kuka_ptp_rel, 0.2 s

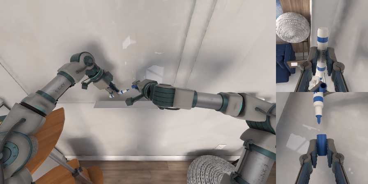R joints -27 134 65 117 -107 57 -34, 565 -159 1243, 88 16 -44, 37 32 87, 15. L joints 134 5 -112 48 -32 82 116, 591 -56 1201, 5 -47 -88, 96 -22 17, 15. Torso joints 277. Base. Camera 142 -34 1591, 71 -22 -66, -30 -95 0

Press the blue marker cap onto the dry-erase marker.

R: PTP_REL {A1 -0.13, A2 0.74, A3 -0.08, A4 1.04, A5 -0.99, A6 0.28, A7 2.07}
R: GRIP(0.0)
L: PTP_REL {A1 0.21, A2 -0.35, A3 0.13, A4 -0.26, A5 0.10, A6 0.17, A7 0.27}
L: GRIP(0.0)
